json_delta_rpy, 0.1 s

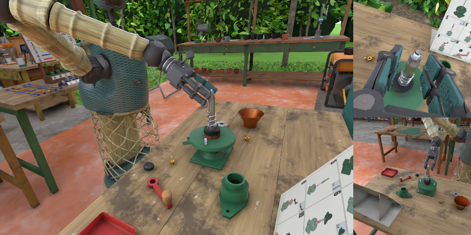R 842 -197 237, 80 18 -57, 22 -98 0, 42. Base. Camera 1207 -730 453, -63 66 -41, 74 66 -8

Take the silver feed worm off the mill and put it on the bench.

{"arm": {"position": {"x": 6.1, "y": 1.3, "z": -5.9}, "rotation": {"roll": 0.0, "pitch": 0.1, "yaw": 0.2}}}
